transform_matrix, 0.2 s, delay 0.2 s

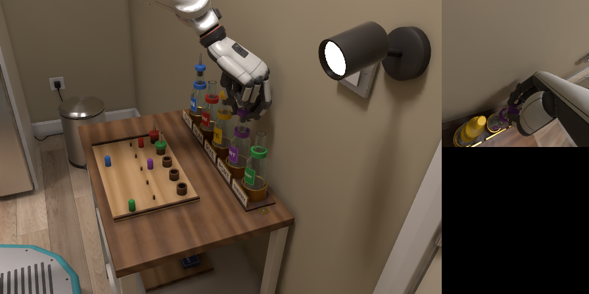R 796 -172 209, 3 1 -100, 71 -71 2, 19, tips 20 43 175, 37 82 177, 6 86 177, -14 61 80, -31 59 72. Base. Camera 364 -945 690, 36 75 -56, 91 -40 5
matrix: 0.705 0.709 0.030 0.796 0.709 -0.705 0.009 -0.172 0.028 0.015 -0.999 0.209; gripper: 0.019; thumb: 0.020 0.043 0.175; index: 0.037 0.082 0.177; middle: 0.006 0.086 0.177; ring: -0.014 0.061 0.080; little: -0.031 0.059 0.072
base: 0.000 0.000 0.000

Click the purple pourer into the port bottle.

matrix: 0.709 0.706 0.009 0.793 0.705 -0.709 0.015 -0.172 0.017 -0.004 -1.000 0.191; gripper: 0.005; thumb: 0.028 0.097 0.150; index: 0.029 0.057 0.166; middle: 0.007 0.060 0.164
base: 0.000 0.000 -0.001
